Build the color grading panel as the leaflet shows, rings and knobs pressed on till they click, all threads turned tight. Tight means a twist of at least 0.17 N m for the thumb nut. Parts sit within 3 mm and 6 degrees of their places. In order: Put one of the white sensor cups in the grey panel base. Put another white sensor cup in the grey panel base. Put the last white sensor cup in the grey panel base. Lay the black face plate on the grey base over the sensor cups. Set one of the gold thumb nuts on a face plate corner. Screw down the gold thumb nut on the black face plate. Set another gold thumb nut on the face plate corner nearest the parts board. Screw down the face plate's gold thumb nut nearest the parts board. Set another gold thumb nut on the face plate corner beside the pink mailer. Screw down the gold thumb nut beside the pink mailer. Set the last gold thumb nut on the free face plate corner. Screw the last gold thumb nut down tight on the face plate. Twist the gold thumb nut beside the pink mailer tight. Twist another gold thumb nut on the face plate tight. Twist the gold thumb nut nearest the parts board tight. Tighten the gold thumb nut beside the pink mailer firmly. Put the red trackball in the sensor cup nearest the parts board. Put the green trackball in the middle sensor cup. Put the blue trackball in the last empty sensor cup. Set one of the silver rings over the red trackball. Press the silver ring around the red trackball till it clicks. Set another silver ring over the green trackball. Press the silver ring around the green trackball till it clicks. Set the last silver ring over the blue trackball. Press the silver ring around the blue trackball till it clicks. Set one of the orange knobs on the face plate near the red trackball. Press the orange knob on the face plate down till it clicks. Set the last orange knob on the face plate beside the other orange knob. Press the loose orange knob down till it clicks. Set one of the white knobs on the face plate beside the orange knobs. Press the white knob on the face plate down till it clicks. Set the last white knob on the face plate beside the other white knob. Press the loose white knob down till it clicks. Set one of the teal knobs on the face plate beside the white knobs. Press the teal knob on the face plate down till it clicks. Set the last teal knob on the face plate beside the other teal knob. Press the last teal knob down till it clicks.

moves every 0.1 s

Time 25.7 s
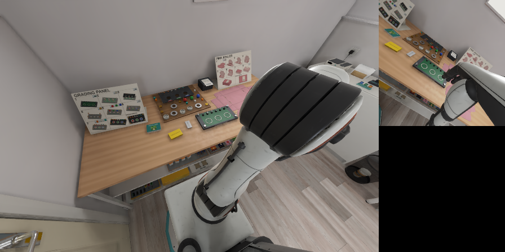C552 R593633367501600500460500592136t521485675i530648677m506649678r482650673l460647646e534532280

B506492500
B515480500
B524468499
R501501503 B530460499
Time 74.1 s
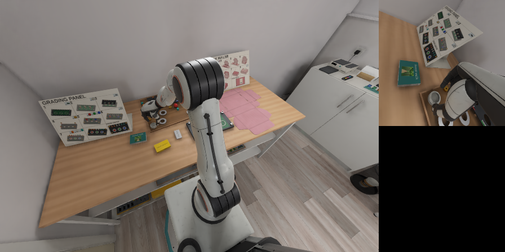C552 R436671395495600502408495540034t522528677i522605678m509562606r486557594l470555585e506543313

R501515497501500500500
R501511499
R501504499
hold
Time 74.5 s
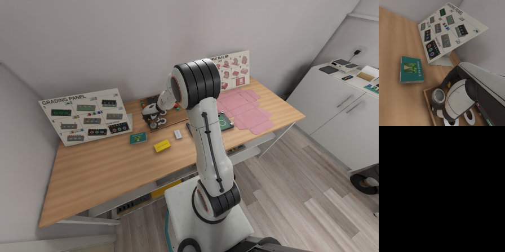C552 R436676394495600502408495540034t522528677i522605678m509562606r486557594l470555585e505545315

hold
Rt500503500i500499500
Rt500509500i500493500
Rt500512500i500490500
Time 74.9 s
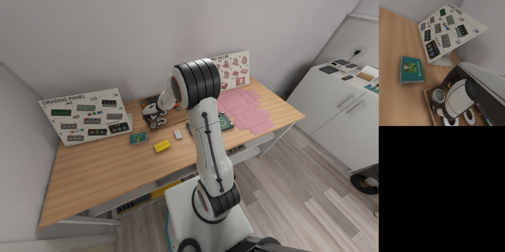C552 R436676394495600502408495540026t522534677i522601678m509562605r486557594l470555585e505545315

Rt500511500i500490500
Rt500499500i500501500
Rt500502499i500497499m500500498r500500499l500500498
Rt500506498i500494498m500499495r500500496l501500496
Rr500500496
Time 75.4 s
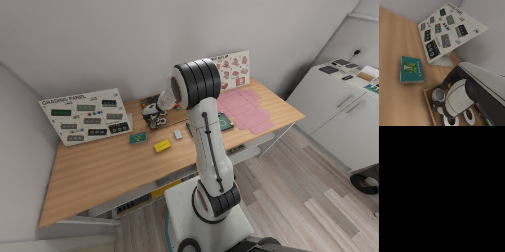C552 R436676394495600502408495540022t521536677i522599677m509561602r486557591l470555582e505545315

Rt501507498i501493499m500500495r500500496l501501496
Rm500500495r500500496l501501496
Rm500500496r500501496
Rt500508499i500492499m500500496r500501496l500501497
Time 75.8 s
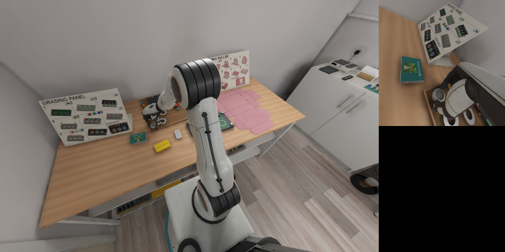C552 R436676394495600502408495540021t522537676i522599678m509561596r486557586l470556578e505545315

R502500500t501511498i501489498m500500496r500501496l500501497
R502500501i501488498m500500496r500501496l500501497
R503500502t501512498m500501497r500501497l500501497
Rt500509498i501491498
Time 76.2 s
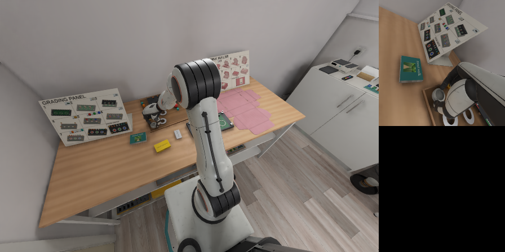C552 R436676395495600502409495540021t521537676i521598678m509562591r486558581l469558573e505545315

R502500501t500503499i500497499m500500501r500500501l500500501
Rt500499500i500501500m500499502
Rt500499500i500502500
R501499499t500499500i500502500
Rt500498500i500502500
Ri500502500
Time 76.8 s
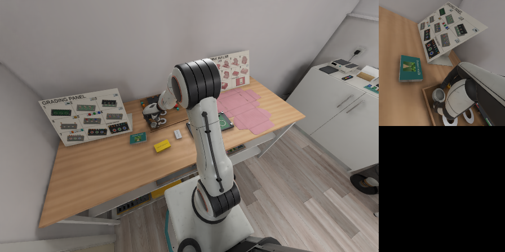C552 R437676395495600502409495540026t521534676i521602678m509561593r486558583l469558575e505545316

Rt500497500m500500502r500499502l501499502
Ri501500500m500500507r500499503l500499502
R500500499499500498500t500498500i500499500m500500509l500499502
R499501499498500496500m500501508r500499503l500500502
R499500500498500496500m500501505l501500502
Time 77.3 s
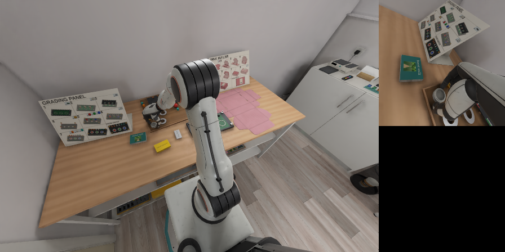C552 R436676395498600501408498540028t521532676i521602678m509561602r486557586l469557578e504545316

R501499500r500500503l501500502
Rt500499500r500500503l500500502
Rr500500503l500500502
Rr500500503l500500502
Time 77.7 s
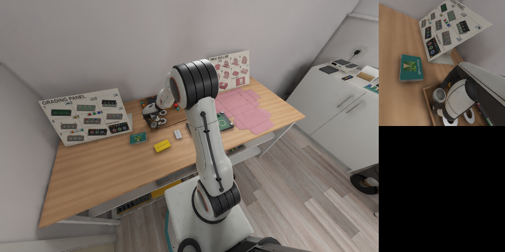C552 R436676395500600500408500540029t521531676i521602678m509561604r486556590l469557580e504546316

Rt501502500i500498500m500500501r499501504l501499504
Rt501508500i500492500
Rt500511500i500489500
Rt500501500i500499500
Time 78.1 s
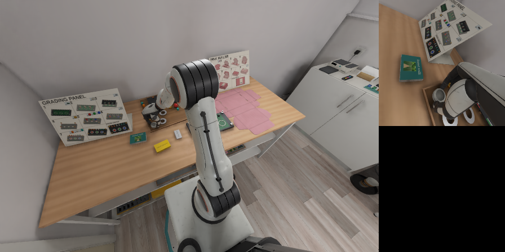C552 R436676395500600500408500540023t521535677i521598679m509561605r486557594l470556584e504546316

Rt500504499i501495499m500501498r500500498l500500499
Rt501509497i502491497m500499495r500500496l501500496
Rt501511497i501489497m500500495r500500496l501501496
Rt501513497i501487497m500500495r500500496l501501496
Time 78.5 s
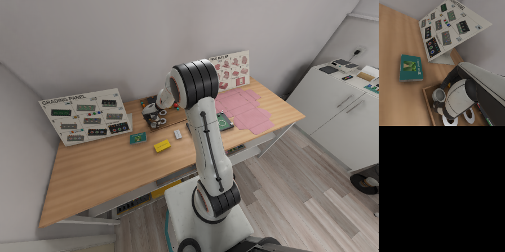C552 R436676395500600500408500540022t521536676i522597678m509561601r486557590l470556581e504546316

Rt501512498i501488498m500500495r500500496l501501497
Rm500500496r500501496l501501497
Rm500500496r500501496l500501497
R501498499m500500496r500501496l500501497
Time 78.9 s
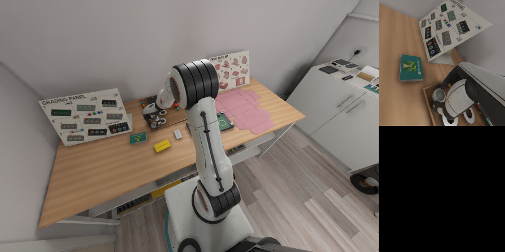C552 R436676395500600500408500540022t521536676i522597678m509562595r486558585l470558577e504546316

R501493500m500500496r500501496l500501497
R503485500
R509473500500501500500m500502498r500501497l500501498
R517465499501502500500
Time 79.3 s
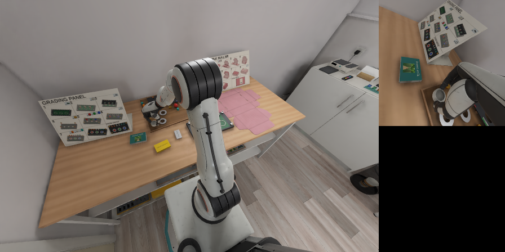C552 R438670395500600500409500541023t521536676i521597678m509562591r486559581l469559573e506543313

R530465500501503500500m500502498r499502498
R541471501501504499500
R550481502501504499500
R552490501500504499500
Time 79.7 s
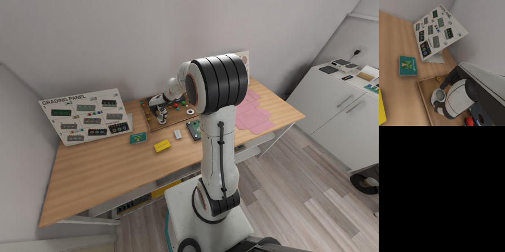C552 R454658396500600503411499545024t521536676i521597678m509564589r486560580l469560573e514537303

R554496501500504498500
R555499501500504498500
R554500501501504498500
R554501501501504498500
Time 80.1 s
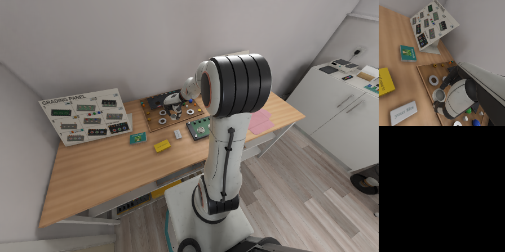C552 R477657397501600504414499551024t521536676i521597678m509564589r486560580l469560573e521535298

R555500501501504498500
R555501501500504498500
R554501501500505498500
R553500501501505498500
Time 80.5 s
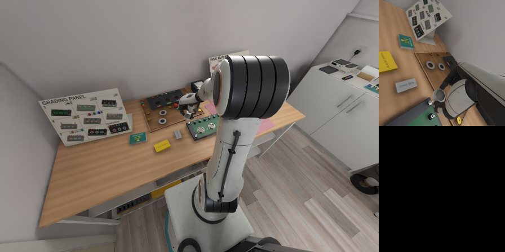C552 R500657398503600506417499556024t521536676i521597678m509564589r486560580l469560573e526534295

R555500502501504498500
R554501502501504498500
R554501502500505498500
R554500501500505498500
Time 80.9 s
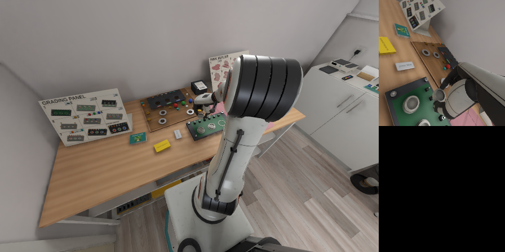C552 R524657399504600508422499562024t521536676i521597678m509564589r486560580l469560573e530534295

R554501501501504498500
R553502502501504498500
R553506502501504497500
R552511501501505497500
